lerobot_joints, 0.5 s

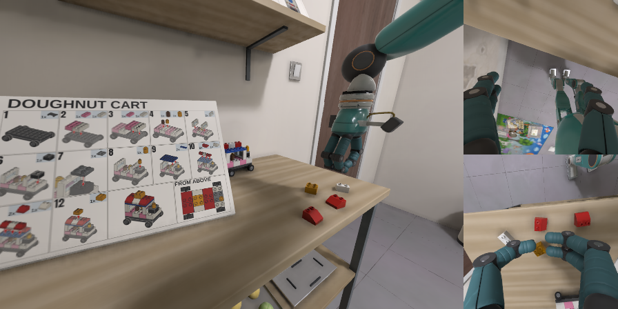R joints 76 134 -92 127 102 -56 -66, 228 -517 97, 0 0 -100, 30 95 0, 13, tips 0 -15 130, 12 14 131, -12 15 131. L joints 102 96 -70 128 108 -90 147, 366 292 221, 1 1 -100, 0 -100 -1, 126, tips 0 75 145, 12 -74 147, -12 -74 147. Torso joints 448. Base. Head -46 15. Camera 170 -67 237, 67 -69 -27, -72 -70 0
{"right_j1.pos": 75.5, "right_j2.pos": 134.0, "right_j3.pos": -91.6, "right_j4.pos": 127.2, "right_j5.pos": 102.3, "right_j6.pos": -55.5, "right_j7.pos": -65.9, "right_grip.pos": 10, "right_thumb_x.pos": 0.0, "right_thumb_y.pos": -15.4, "right_thumb_z.pos": 129.7, "right_index_x.pos": 11.5, "right_index_y.pos": 14.1, "right_index_z.pos": 130.9, "right_middle_x.pos": -11.5, "right_middle_y.pos": 15.0, "right_middle_z.pos": 130.9, "left_j1.pos": 102.0, "left_j2.pos": 95.7, "left_j3.pos": -69.7, "left_j4.pos": 128.1, "left_j5.pos": 108.4, "left_j6.pos": -89.6, "left_j7.pos": 146.7, "left_grip.pos": 100, "left_thumb_x.pos": 0.0, "left_thumb_y.pos": 75.1, "left_thumb_z.pos": 145.4, "left_index_x.pos": 11.5, "left_index_y.pos": -74.0, "left_index_z.pos": 146.6, "left_middle_x.pos": -11.5, "left_middle_y.pos": -74.1, "left_middle_z.pos": 146.5, "t1.pos": 447.8, "forward.pos": 0.0, "left.pos": 0.0, "turn_left.pos": 0.0, "pan.pos": -45.9, "tilt.pos": 15.4}

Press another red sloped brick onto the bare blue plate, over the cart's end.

{"right_j1.pos": 73.0, "right_j2.pos": 131.0, "right_j3.pos": -95.0, "right_j4.pos": 126.0, "right_j5.pos": 99.5, "right_j6.pos": -50.0, "right_j7.pos": -59.6, "right_grip.pos": 10, "right_thumb_x.pos": 0.0, "right_thumb_y.pos": -15.6, "right_thumb_z.pos": 129.8, "right_index_x.pos": 11.5, "right_index_y.pos": 14.0, "right_index_z.pos": 131.0, "right_middle_x.pos": -11.5, "right_middle_y.pos": 15.3, "right_middle_z.pos": 130.8, "left_j1.pos": 101.9, "left_j2.pos": 95.7, "left_j3.pos": -69.7, "left_j4.pos": 128.1, "left_j5.pos": 108.4, "left_j6.pos": -89.6, "left_j7.pos": 146.7, "left_grip.pos": 100, "left_thumb_x.pos": 0.0, "left_thumb_y.pos": 75.1, "left_thumb_z.pos": 145.4, "left_index_x.pos": 11.5, "left_index_y.pos": -74.0, "left_index_z.pos": 146.5, "left_middle_x.pos": -11.5, "left_middle_y.pos": -74.1, "left_middle_z.pos": 146.5, "t1.pos": 447.8, "forward.pos": 0.0, "left.pos": -0.2, "turn_left.pos": 0.0, "pan.pos": -45.8, "tilt.pos": 15.4}
